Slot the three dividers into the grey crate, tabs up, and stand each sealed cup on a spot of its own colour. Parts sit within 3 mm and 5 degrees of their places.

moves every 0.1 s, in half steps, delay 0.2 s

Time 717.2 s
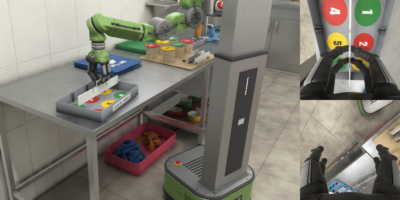C524 R656599792500600500402500478126t518426647i518574647m482574647r482426647e634564724 L448626586500600496409502541000t518506646i518493646m482493646r482506646e515573626

L500508498504500498500
L500506496
L502508496502500500500
L502508498
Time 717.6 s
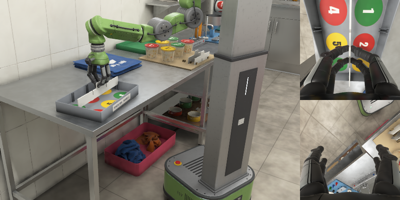C524 R656599792500600500402500478126t518426647i518574647m482574647r482426647e634564724 L448628586501600498409502541000t518506646i518493646m482493646r482506646e514573625

L502508500
L502508500
L502510500
L502510500
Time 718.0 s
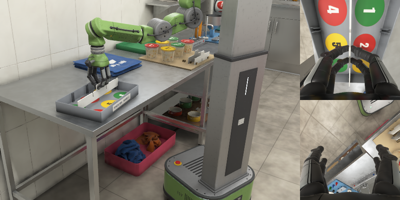C524 R656599792500600500402500478126t518426647i518574647m482574647r482426647e634564724 L448630586501600498409502541000t518506646i518493645m482493646r482506646e514574625

L500510500
L500508498
L502508498
L502510500
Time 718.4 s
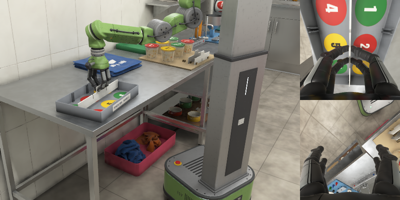C524 R656599792500600500402500478126t518426647i518574647m482574647r482426647e634564724 L448633586501600498409502541000t518506646i518493645m482493646r482506646e514575625

L502510500
L502508500
L502508500
hold
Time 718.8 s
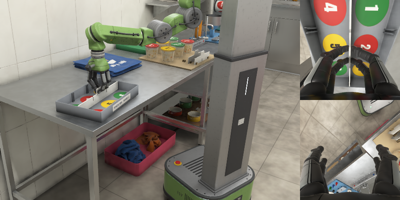C524 R656599792500600500402500478126t518426647i518574647m482574647r482426647e634564724 L448635586501600498409502541000t518506646i518493645m482493646r482506646e514576625

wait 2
Lt500483491i500526485m500527484r500475486
Lt500498499i500503499m500503499r500497499
Lt500501500i500499500m500499500r500501500
L502494498t500501500i500499500m500499500r500501500
L502476500t500501499i500499499m500499499r500501499
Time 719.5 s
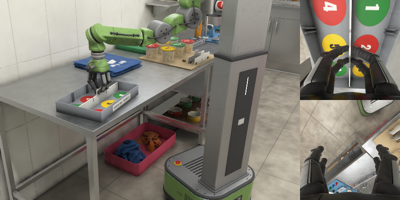C524 R656599792500600500402500478126t518426647i518574647m482574647r482426647e634564724 L448636586501600499409502541000t518507646i518492646m482492646r482508646e514576625

L500452502502500502500t500502499i500499499m500499499r500501499
L500424510t500506500i500494500m500494500r500506500
L500412526t500506500m500494500
L499440570t500504501i500496501
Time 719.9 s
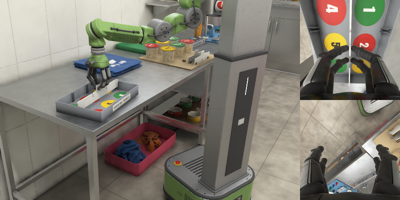C524 R656599792500600500402500478126t518426647i518574647m482574647r482426647e634564724 L448629586500600499409501541004t518510646i518490646m482490646r482510646e514575625

L497476610500502500500
L499496630
L503500632502504498500
L507502632
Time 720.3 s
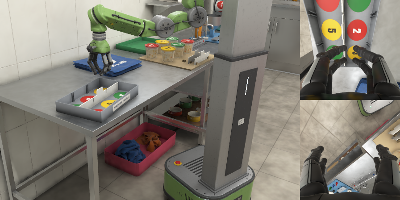C524 R657599792500600500402500478126t518426647i518574647m482574647r482426647e634564724 L447618603499600498409500542014t518515647i518485647m482485646r482515646e517571630

L511500632502502498500t500501500
L517500630
L521502630502502500500
L527502630502504500500
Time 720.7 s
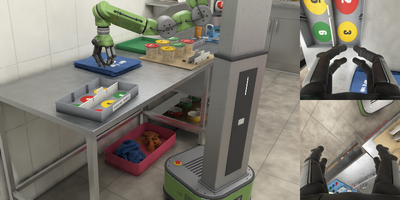C524 R656599792500600500402500478126t518426647i518574647m482574647r482426647e633564724 L448618632500600498410501543015t518515647i518485647m482484646r482515646e522573640

L533500628
L537500624502502498500
L543502624502504498500
L551502622
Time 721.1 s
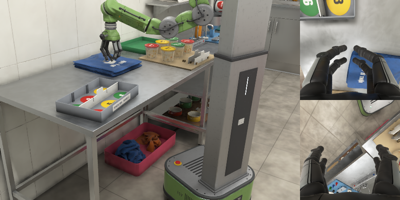C524 R656599792500600500402500478126t518426647i518574647m482574647r482426647e634564724 L454618660500600498411500545015t518516647i518485647m482484646r482515646e527575646

L557500618504502500500
L563500614504502500500
L571502613502504498500
L577500609e512502522
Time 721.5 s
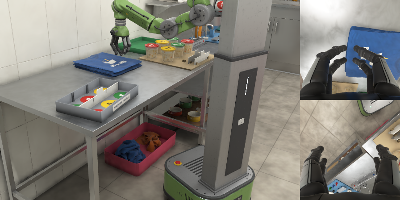C524 R656599792500600500402500478126t518426647i518574647m482574647r482426647e633564724 L465618686499600499412500547015t518516647i518485647m482484646r482515646e530577651

L581500603502502498500e514496522
L587500597502502500500e516498522
L593500593502504500500e516502524
L599500587e516502526
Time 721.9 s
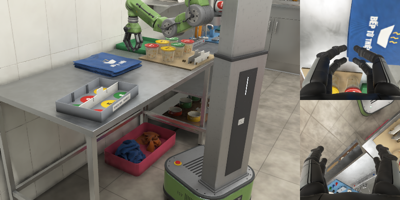C524 R657599792500600500402500478126t518426647i518574647m482574647r482426647e633564724 L481618709500600498413501548015t518516647i518485647m482484646r482515646e533577656

L603500581502502498500e516498526
L607502575502502498500e518498526
L611500571502504498500
L616500565
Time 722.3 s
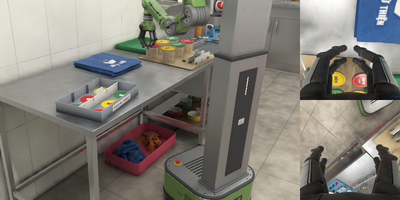C524 R657599792500600500402500478126t518426647i518574647m482574647r482426647e633564724 L502618727499600498414500550015t518516647i518485647m482484646r482515646e536577662

L618500561502502498500
L620500555502502498500
L622500549502504498500
L626500543
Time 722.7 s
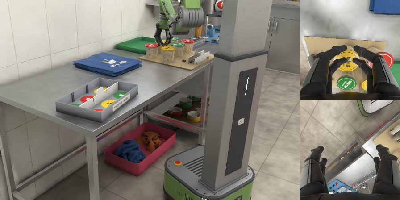C524 R657599792500600500402500478126t518426647i518574647m482574647r482426647e633564724 L527618742499600499415500552015t518516647i518485647m482484646r482515646e541577669

L626500539502502498500
L628500535502502498500
L626500531
L618504525500504498500
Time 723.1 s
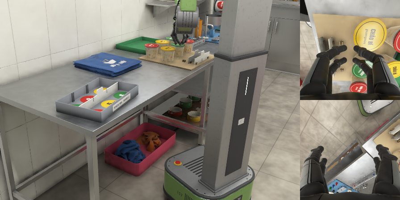C524 R657599792500600500402500478126t518426647i518574647m482574647r482426647e633564724 L553618752499600499416500554015t518516647i518485647m482484646r482515646e548578677

L602510519
L568520512
L536526504
L514520498
